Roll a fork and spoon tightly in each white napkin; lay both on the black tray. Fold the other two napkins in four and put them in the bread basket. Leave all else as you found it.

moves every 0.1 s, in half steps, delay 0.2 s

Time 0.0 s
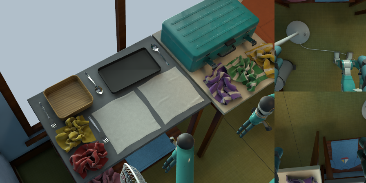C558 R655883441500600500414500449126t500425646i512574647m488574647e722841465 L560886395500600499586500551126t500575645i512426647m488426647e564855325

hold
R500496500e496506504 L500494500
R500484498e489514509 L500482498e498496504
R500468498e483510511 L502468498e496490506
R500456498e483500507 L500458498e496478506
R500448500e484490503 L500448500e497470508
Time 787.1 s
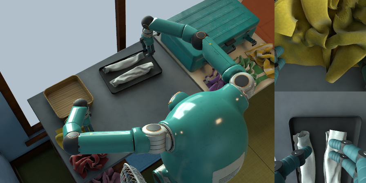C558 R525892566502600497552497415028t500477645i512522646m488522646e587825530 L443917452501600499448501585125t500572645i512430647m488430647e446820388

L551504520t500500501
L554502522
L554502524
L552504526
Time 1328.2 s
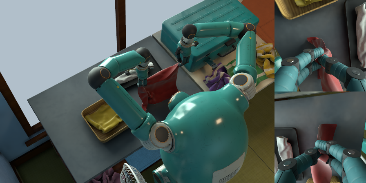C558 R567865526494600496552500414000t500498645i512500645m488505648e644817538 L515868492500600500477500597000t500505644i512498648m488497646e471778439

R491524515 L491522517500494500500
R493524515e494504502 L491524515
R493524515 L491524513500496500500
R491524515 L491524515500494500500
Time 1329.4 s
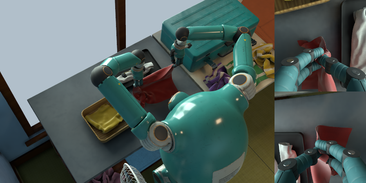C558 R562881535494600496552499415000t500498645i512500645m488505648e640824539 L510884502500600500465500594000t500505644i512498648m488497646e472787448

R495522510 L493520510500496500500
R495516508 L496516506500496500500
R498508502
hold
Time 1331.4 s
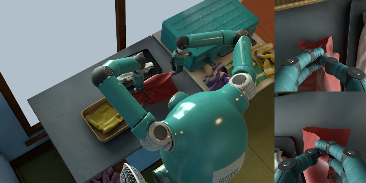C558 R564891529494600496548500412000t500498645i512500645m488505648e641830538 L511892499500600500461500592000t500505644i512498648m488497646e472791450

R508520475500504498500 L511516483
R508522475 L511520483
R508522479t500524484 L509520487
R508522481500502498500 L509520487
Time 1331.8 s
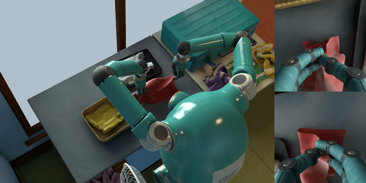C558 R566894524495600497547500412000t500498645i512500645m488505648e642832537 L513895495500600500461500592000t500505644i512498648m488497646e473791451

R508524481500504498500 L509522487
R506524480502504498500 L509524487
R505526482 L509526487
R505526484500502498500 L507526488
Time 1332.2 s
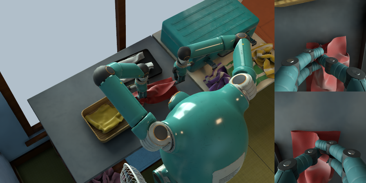C558 R568899519496600498545500411000t500498645i512500645m488505648e642835537 L515900492500600500461500592000t500505644i512498648m488497646e474793452

R505522488 L505520492
R503516490500502500500 L504516494
hold
R500502500
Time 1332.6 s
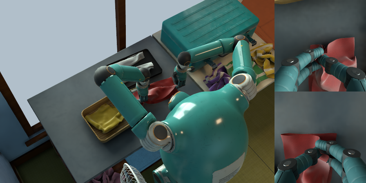C558 R569904516497600498543500410000t500498645i512500645m488505648e641838536 L517905490500600500461500592000t500505644i512498648m488497646e474796453

R500500500
L500500500
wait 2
R497492508 L496492504
R493484513 L489484509
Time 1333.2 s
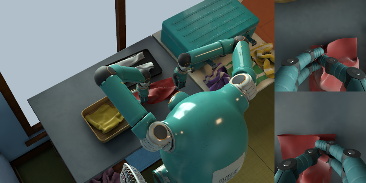C558 R569906515497600498543500410000t500498645i512500645m488504648e641839536 L517906490500600500461500592000t500505644i512498648m488497646e475797454

R490476521 L485476515500498500500
R488474525 L483474517
R488472527500498502500 L481474519
R488472527 L480474521
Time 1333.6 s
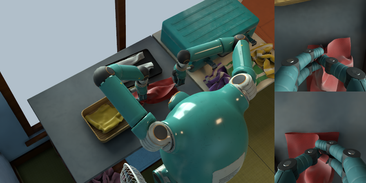C558 R567902518497600498543500410000t500498645i512500645m488504648e641837536 L515902492500600500460500592000t500505644i512498648m488497646e474795452

R488474529 L480474521
R486474529500500502500 L480476521
R486474529500498502500 L480476523
R486474529 L478476522
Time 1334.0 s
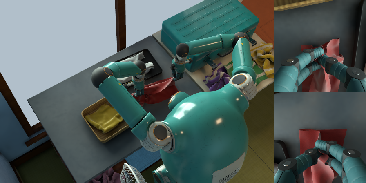C558 R565896524496600498544500410000t500498645i512500645m488505648e640834537 L511897496500600500460500592000t500505644i512498648m488497646e472793450

R486476531498498502500 L478476524
R486478531 L478480524
R486480531 L480482525
R483482533 L480484525500500502500e506496504
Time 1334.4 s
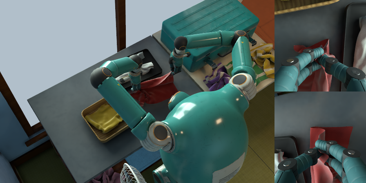C558 R561891531494600497545500411000t500498645i512500645m488505648e639831538 L506892501500600500460500592000t500505644i512498648m488497646e471792449

R483486533 L480486527e506498506
R483488533 L480488529e504502506
R486492529 L482492523e502506504
R488494521 L487494517e504504504
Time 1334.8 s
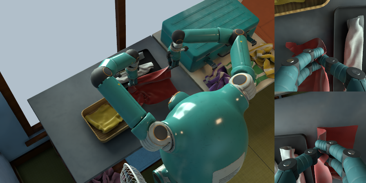C558 R558887537494600497545499411000t500498645i512500645m488505648e636829539 L502889506499600500460500592000t500505644i512498648m488497646e472792449

R493498510
L500502502
hold
hold
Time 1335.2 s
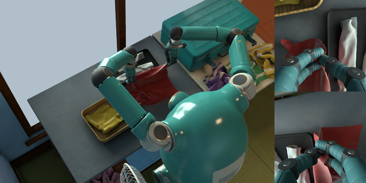C558 R556886541494600496545499411000t500498645i512500645m488505648e633829539 L500888510499600500460500592000t500505644i512498648m488497646e472793450

hold
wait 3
R502506496 L500504496
R505512492500498500500 L503510492
R507518488 L505518488
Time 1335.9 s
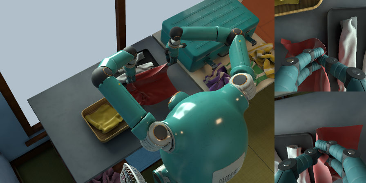C558 R556886541494600497545500411000t500498645i512500645m488505648e633829539 L500888510499600500460500592000t500505644i512498648m488497646e472793450

R507522485 L507520487500500498500
R507524483500500502500 L507522485
R505522482 L507522483
R507522483 L507520485
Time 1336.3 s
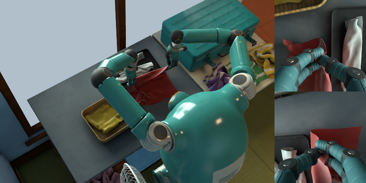C558 R557891539494600497546500411000t500498645i512500645m488505648e634830539 L501891507500600500460500592000t500505644i512498648m488497646e472794450

R508522481 L507520485
R508522481 L507520485
R509522483502500498500 L509520483
R510520481 L509520483
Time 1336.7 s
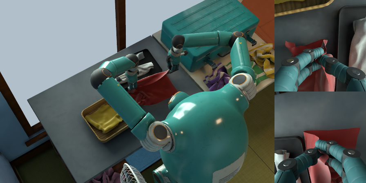C558 R559895535493600497546500411000t500498645i512500645m488505648e636833538 L503896504500600500460500592000t500505644i512498648m488497646e471795450

R508520481 L511520483
R510522481500502500500e504504498 L511520483
R510520481500502498500 L509520483
R509518483 L509520483
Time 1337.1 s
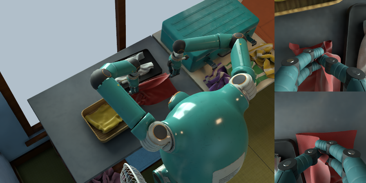C558 R561900531494600498546501411000t500498645i512500645m488505648e638835537 L505900500500600500460500592000t500505644i512498648m488497646e471796450

R510520481 L509520483
R510522481 L511520483
R510520481 L511518483
R510520481500500498500 L511518483
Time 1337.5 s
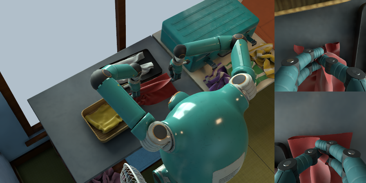C558 R563904527495600498545501411000t500498645i512500645m488505648e639837537 L507904496500600500460500592000t500505644i512498648m488497646e471798450

R510520481 L510518481
R508520481 L509518483e506502506
R510518479500500498500 L511516483e507500509
R512516477 L512516481
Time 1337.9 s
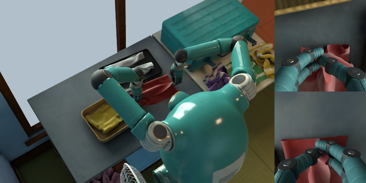C558 R565908522496600498545500411000t500498645i512500645m488505648e639839536 L509908492500600500460500592000t500505644i512498648m488497646e471799451

R512516479 L514514481
R507512483 L509510485
R507508487 L507508488
hold
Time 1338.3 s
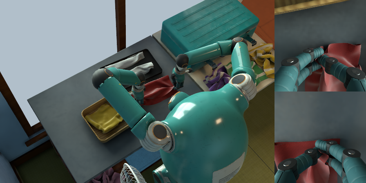C558 R567912518497600498545500411000t500498645i512500645m488505648e640842536 L512911488500600500460500592000t500505644i512498648m488497646e472800453

hold
L500500500
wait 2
R500504498502502500500 L500504498
R502508496 L502508496
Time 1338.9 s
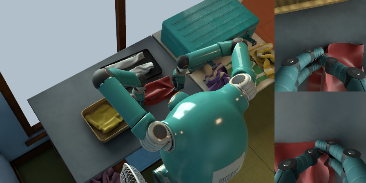C558 R568913517497600498545500411000t500498645i512500645m488505648e641842535 L512912487500600500460500592000t500505644i512498648m488497646e472800453

R502508494 L502510496
R502506494 L502508496
R502508494 L502508496
R502508494 L504508496
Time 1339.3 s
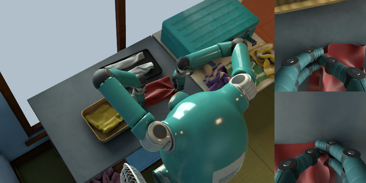C558 R568914516496600499544501410000t500498645i512500645m488505648e641843535 L513914487500600500460500592000t500505644i512498648m488497646e472801453

R502506496 L502506498
hold
hold
hold
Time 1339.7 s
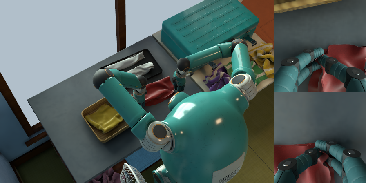C558 R568915515496600499544501410000t500498645i512500645m488504648e641844535 L513915486500600500460500592000t500505644i512498648m488497646e473802454

hold
L500502500
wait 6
L500500498
R502502498 L502500494
L503502490
R502502498 L501502488
R502502498 L501502488
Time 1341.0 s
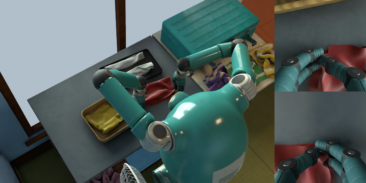C558 R568915515496600499544501410000t500498645i512500645m488504648e641844535 L513915485500600500460500592000t500505644i512498648m488497646e472802454

R502504496 L501502488
L501502488
R504502496 L501500488
L501502488
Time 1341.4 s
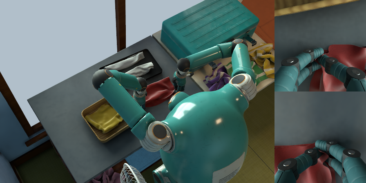C558 R569915515496600499544501410000t500498645i512500645m488504648e641844535 L514915483500600500460500592000t500505644i512498648m488497646e472802453

R502504498 L501502490
R502504498 L503502488
R502502496 L503502488
L501502492
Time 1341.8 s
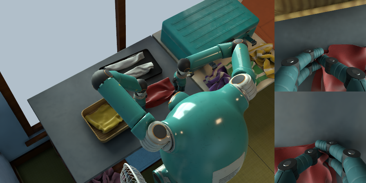C558 R569915514496600499544501410000t500498645i512500645m488504648e641844535 L514915481500600500460500592000t500505644i512498648m488497646e471801452

R502504498 L500502496
hold
hold
hold
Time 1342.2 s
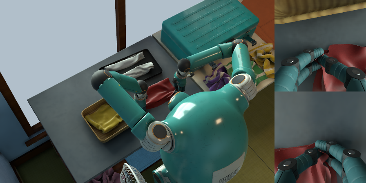C558 R569915514496600499544501410000t500498645i512500645m488504648e641844535 L514915479500600500460500592000t500505644i512498648m488497646e471801452

R502500498i500484491m500478487 Lt500477486i500522487m500519490
R502498498t500514490i500493495m500487491 Lt500487491i500512491m500510494
R502496498t500494498i500510500m500504497 Lt500506499i500493497m500492499
R502494498t500480501i500519502m500517499 Lt500520501i500479498m500480500
R502494498t500477502i500523503m500519500 Lt500523502i500477499m500477501
Rt500477502i500523502m500517500 L500500500t500520502i500480500
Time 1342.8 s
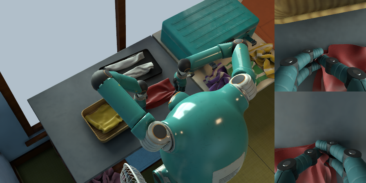C558 R570914513496600499544501410000t500498644i512501644m488506647e641844535 L514915479500600500460500592000t500505643i512496647m488496645e471801452

R500500496t500491500i500510500m500508500 Lt500508501i500491501m500492501
Rt500498500i500503500m500502500 Lt500501501i500498501
R502502496t500502500 Lt500499500
R502500496 Lt500499500
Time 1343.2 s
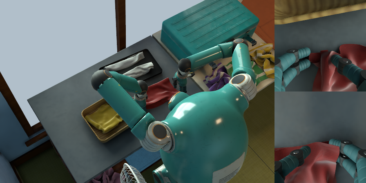C558 R570913513496600499544501410033t500474645i512525646m488524646e642843535 L514915479500600500460500592036t500528645i512474646m488475646e471801452

R502500496i500499500m500499500
R502500496
hold
hold
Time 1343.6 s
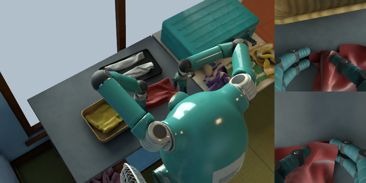C558 R570914512496600499544501410031t500475645i512524646m488523646e642844535 L514915479500600500460500592035t500527646i512475647m488474647e471801452

hold
R502494498 L500494500
R504488494498502498500 L502486498498502502500
R504482494 L502478498
R504478494 L502474498
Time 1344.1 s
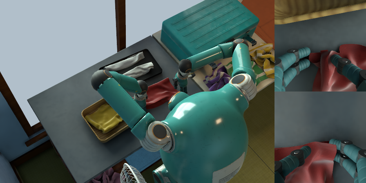C558 R571913512497600499544501410031t500475645i512523646m488523646e642843535 L514915479500600500460500592035t500527646i512475647m488474647e471801452

R502474496500502500500 L502472498500502500500
R500474496500504500500 L502472498
R500474498500506500500 L502472498500504500500
R500476498 L504474500
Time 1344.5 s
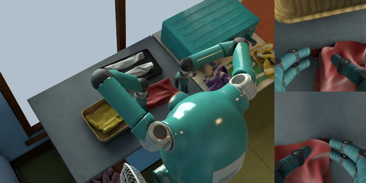C558 R571909510497600499543500410031t500475645i512523646m488523646e642841535 L515910478499600499462500592035t500527646i512475647m488474647e471797451

R500480498500504500500 L504478500500502500500
R498486498 L502484500500502500500e504484496
hold
R498498500
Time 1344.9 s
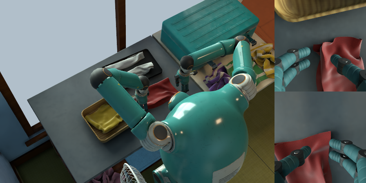C558 R571903510497600499540500408031t500475645i512523646m488523646e642839536 L516904478499600500464500593035t500527646i512475647m488474647e471793449

hold
hold
L498502504500498500500t500504500i500496500m500496500
L497504508500496498500t500512500i500488500m500489500
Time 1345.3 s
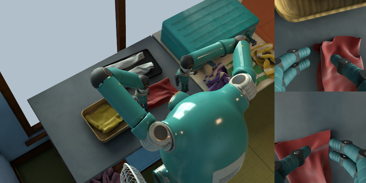C558 R571903510497600499539500408031t500475645i512523646m488523646e642838536 L516903478499600500464500593035t500527646i512475647m488474647e471792449

L497508512498494498500t500511500m500489500
L497510514498492498500
L497512516500492500500
L499514514500492500500
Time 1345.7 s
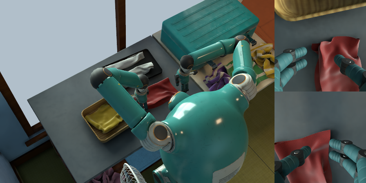C558 R571903510497600499539500408031t500475645i512523646m488523646e642838536 L515904480500600499462501592051t500535646i512467647m488467647e471793449

L499514510500494500500
L499516508500494500500
L497516510500494500500
L499518508
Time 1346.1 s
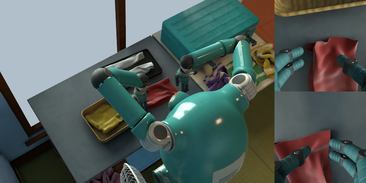C558 R571903510497600499539500408031t500475645i512523646m488523646e642838536 L515907482501600499457502590057t500538646i512463647m488464647e472796451

L500514506500496500500
L500512502
hold
hold
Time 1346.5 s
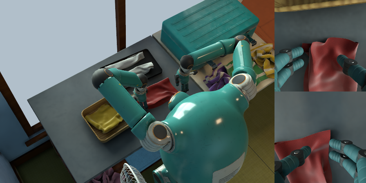C558 R571903510497600499539500408031t500475645i512523646m488523646e642838536 L514911484501600498453502588057t500538646i512463647m488463647e472799452

hold
L500502504
L498504506
L495508508
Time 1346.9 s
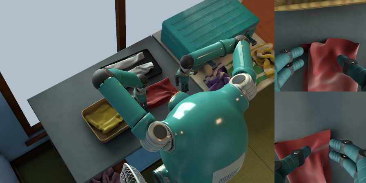C558 R571903510497600499539500408031t500475645i512523646m488523646e642838536 L514911484501600498453502588057t500538646i512463647m488463647e472800453

L495508510502498500500
L495508512
L493508512
L493510510
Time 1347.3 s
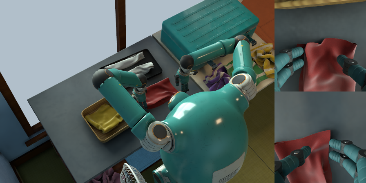C558 R571903510497600499539500408031t500475645i512523646m488523646e642838536 L514913486501600499452501588057t500538646i512463647m488463647e472801453

L495510510
L495506508
L496504506
L498502504
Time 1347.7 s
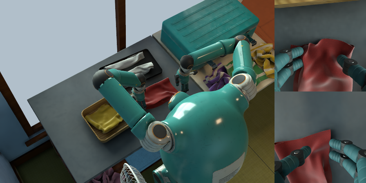C558 R571903510497600499539500408031t500475645i512523646m488523646e642838536 L512915488501600499452501588057t500538646i512463647m488463647e472803453

hold
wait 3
L500502500
L500504500
L500504500
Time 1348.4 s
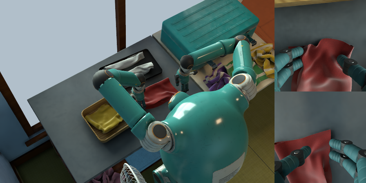C558 R571903510497600499539500408031t500475645i512523646m488523646e642838536 L512915489501600499452501588057t500538646i512463647m488463647e472803454

L500504500
hold
hold
hold
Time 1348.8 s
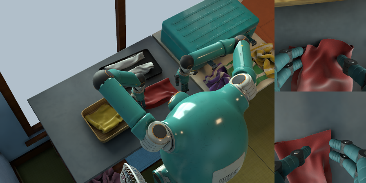C558 R571903510497600499539500408031t500475645i512523646m488523646e642838536 L512916489501600499452501588057t500538646i512463647m488463647e472804454

L500502500
hold
hold
L500502500
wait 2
Lm500499500
L500504500t500508500i500492500m500490500
L500504498t500517500i500483500m500479500
Lt500519500i500479500m500473499
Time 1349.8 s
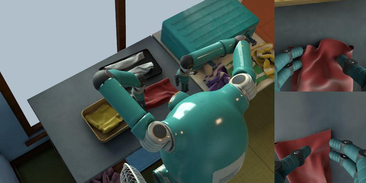C558 R571903510497600499539500408031t500475645i512523646m488523646e642838536 L512916489501600499452501588057t500538646i512463647m488463646e472804454

L500502498t500516500i500480499m500473498
Lt500507499i500486498m500481497
L500502500i500491498m500492498
Li500495499m500506501
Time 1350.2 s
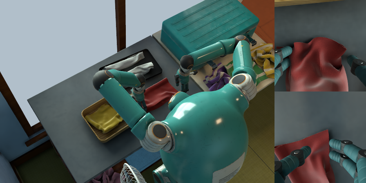C558 R571903510497600499539500408031t500475645i512523646m488523646e642838536 L512916489501600499452501588100t500557646i512442647m488437646e472804454

L500502500i500504500m500510502
Li500507501m500510502
L500504498
Lt500500501m500506501
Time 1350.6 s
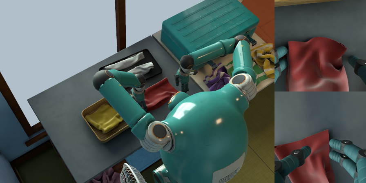C558 R571903510497600499539500408031t500475645i512523646m488523646e642838536 L512917489501600499452501588102t500558645i512438646m488438646e472805454

L500504498i500503501m500506501
Li500503501m500506501
L500502498i500503501
Lt500499500m500506502
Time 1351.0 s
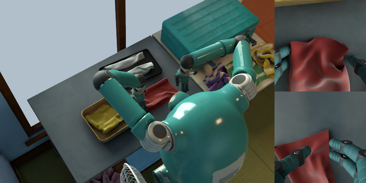C558 R571903510497600499539500408031t500475645i512523646m488523646e642838536 L512917488501600499452502588100t500558646i512442646m488441646e472805454

L500504500
L500504500
L500504498
L500502498
L500502498
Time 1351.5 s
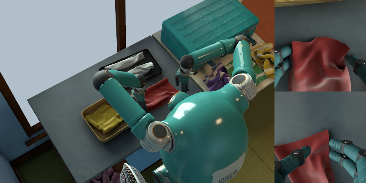C558 R571903510497600499539500408031t500475645i512523646m488523646e642838536 L513917488501600499452502588097t500557646i512444647m488443647e472805454

Li500499500m500503500
hold
L500504500m500502500
hold
Lm500501500
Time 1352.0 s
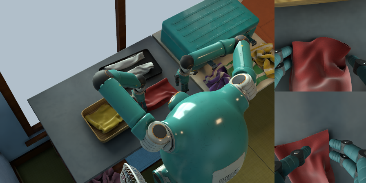C558 R571903510497600499539500408031t500475645i512523646m488523646e642838536 L513916487501600499452502588096t500557646i512444647m488445647e472804454

hold
L500498500500500500500
L500496502i500499499m500501500
L498494504500502500500m500499500
L498490502
L500486502m500498500
